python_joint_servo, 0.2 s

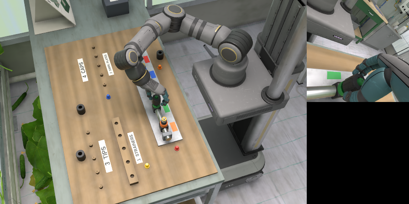R joints 52 85 101 98 -46 99 -85, 392 78 94, 0 1 -100, -75 66 1, 35, tips 13 15 105, 20 63 106, 6 63 106. Torso joints 512. Base. Camera 626 767 1135, -17 -54 -82, -95 30 0
arm.servo_j([0.907, 1.484, 1.761, 1.702, -0.795, 1.725, -1.490])
arm.gripper.move(0.035)
arm.move_thumb(0.013, 0.015, 0.105)
arm.move_index(0.020, 0.063, 0.106)
arm.move_middle(0.006, 0.063, 0.106)
torso.move(0.512)
base.move(0.000, 0.000, 0.000)

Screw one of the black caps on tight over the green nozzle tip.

arm.servo_j([0.767, 1.359, 1.660, 1.589, -0.739, 1.883, -1.869])
arm.move_index(0.020, 0.064, 0.106)
